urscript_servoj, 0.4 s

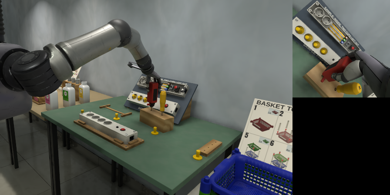R joints 122 21 27 64 -68 -35 56, 691 -210 187, 6 5 -100, 94 -34 4, 39, tips 12 16 105, 17 68 106, 2 66 106, -12 66 102. Torso joints 762. Base. Camera -307 -666 433, 87 42 -26, 45 -89 5
servoj([2.1252, 0.3642, 0.4630, 1.1151, -1.1877, -0.6166, 0.9714])
rq_move(132)
set_thumb([0.012, 0.016, 0.105])
set_index([0.017, 0.068, 0.106])
set_middle([0.002, 0.066, 0.106])
set_ring([-0.012, 0.066, 0.102])
set_torso([0.762])
set_base([0.000, 0.000, 0.0000])

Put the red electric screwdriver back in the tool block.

servoj([2.1243, 0.3643, 0.4645, 1.1122, -1.1862, -0.6191, 0.9682])
rq_move(67)
set_thumb([0.012, 0.000, 0.104])
set_index([0.017, 0.082, 0.106])
set_middle([0.002, 0.078, 0.105])
set_ring([-0.012, 0.078, 0.102])
